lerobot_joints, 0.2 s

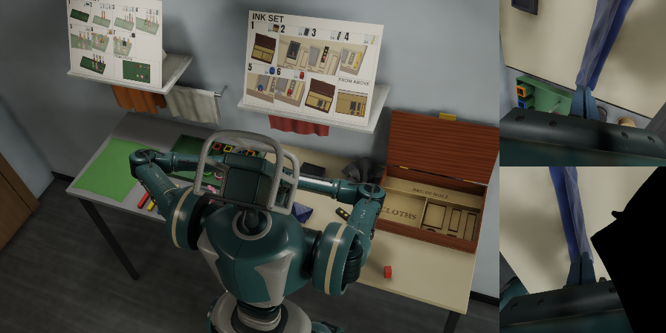R joints 68 3 -85 103 52 -100 5, 378 74 108, 30 0 -96, 96 -1 30, 2. L joints 78 61 -97 129 58 -75 -17, 393 221 94, 29 0 -96, -96 0 -29, 2. Torso joints 429. Base. Camera -568 -419 1512, 56 36 -75, 39 -91 -15
{"right_j1.pos": 67.7, "right_j2.pos": 2.8, "right_j3.pos": -84.6, "right_j4.pos": 103.1, "right_j5.pos": 51.7, "right_j6.pos": -100.5, "right_j7.pos": 5.2, "right_grip.pos": 2, "left_j1.pos": 77.9, "left_j2.pos": 61.3, "left_j3.pos": -96.5, "left_j4.pos": 129.4, "left_j5.pos": 58.2, "left_j6.pos": -75.2, "left_j7.pos": -17.0, "left_grip.pos": 2, "t1.pos": 429.2, "forward.pos": 0.0, "left.pos": 0.0, "turn_left.pos": 0.0}

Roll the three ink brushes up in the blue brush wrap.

{"right_j1.pos": 65.9, "right_j2.pos": 1.9, "right_j3.pos": -88.8, "right_j4.pos": 107.5, "right_j5.pos": 46.4, "right_j6.pos": -101.8, "right_j7.pos": 10.8, "right_grip.pos": 0, "left_j1.pos": 75.8, "left_j2.pos": 64.0, "left_j3.pos": -100.6, "left_j4.pos": 135.1, "left_j5.pos": 47.9, "left_j6.pos": -73.0, "left_j7.pos": -11.1, "left_grip.pos": 2, "t1.pos": 429.0, "forward.pos": 0.1, "left.pos": 0.0, "turn_left.pos": 0.0}
